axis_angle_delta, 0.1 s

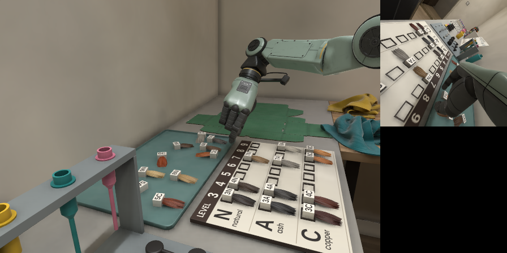R 383 385 871, 10 23 -97, -95 32 -2, 23, tips 20 27 149, 20 85 150, 8 53 89, -14 48 79. Base. Camera -369 423 1149, 94 12 -32, 12 -99 -3

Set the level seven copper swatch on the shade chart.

position: -0.8 4.6 -0.9; rotation: 0.35 0.06 0.94 5.9; gripper: 2.3; thumb: 0.0 0.0 0.0; index: 0.0 0.0 0.0; middle: 0.0 -0.1 0.0; ring: 0.0 0.0 0.0
